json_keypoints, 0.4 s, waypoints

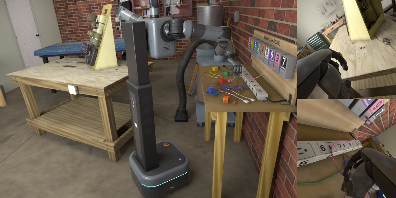R 582 -230 921, -13 -7 -99, -13 -99 8, 0, tips 17 37 108, 24 49 109, 6 45 64, -14 43 56. L 182 523 1061, -5 17 -98, 81 -56 -14, 14, tips 17 -25 108, 26 -67 109, 6 -44 75, -13 -40 66. Base. Camera -643 -1356 1438, 37 84 -39, 90 -43 -8
{"right": {"points": [597.9, -222.6, 1039.3, 583.3, -220.5, 919.8, 580.8, -240.3, 921.4], "thumb": [17.1, 36.7, 107.7], "index": [24.1, 49.4, 109.4], "middle": [5.6, 45.0, 63.7], "ring": [-13.6, 43.1, 56.2]}, "left": {"points": [188.5, 502.8, 1179.0, 195.6, 514.0, 1058.5, 168.3, 532.9, 1063.3], "thumb": [17.3, -25.4, 107.7], "index": [25.8, -67.4, 109.3], "middle": [5.6, -43.7, 74.6], "ring": [-13.1, -40.3, 66.4]}, "base": [0.0, 0.0, 0.000]}

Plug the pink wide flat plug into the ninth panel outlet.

{"right": {"points": [573.2, -246.5, 1021.9, 558.4, -244.5, 902.4, 555.9, -264.2, 904.0], "thumb": [18.1, 46.0, 103.1], "index": [23.1, 39.8, 102.7], "middle": [5.6, 45.1, 63.7], "ring": [-13.4, 43.2, 56.2]}, "left": {"points": [188.4, 502.6, 1179.0, 195.5, 513.8, 1058.6, 168.3, 532.7, 1063.4], "thumb": [17.2, -25.6, 107.7], "index": [25.8, -67.5, 109.3], "middle": [5.6, -44.4, 74.5], "ring": [-13.3, -40.2, 66.5]}}
